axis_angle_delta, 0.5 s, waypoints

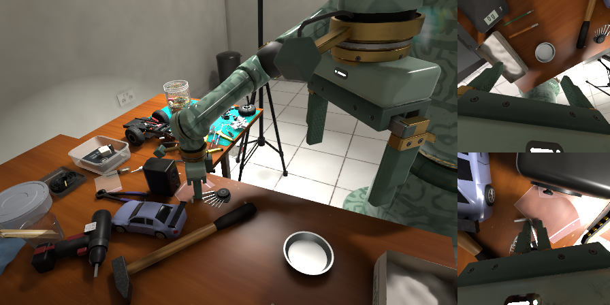R 707 -148 15, 7 0 -100, -10 -100 -1, 12. L 547 177 307, 0 0 -100, 0 -100 0, 110. Camera 729 372 495, -18 -80 -57, -96 28 -8

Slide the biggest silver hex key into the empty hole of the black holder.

right position: 0.1 -0.1 2.4; rotation: -0.11 -0.89 0.44 0.1
left position: 0.0 0.0 0.0
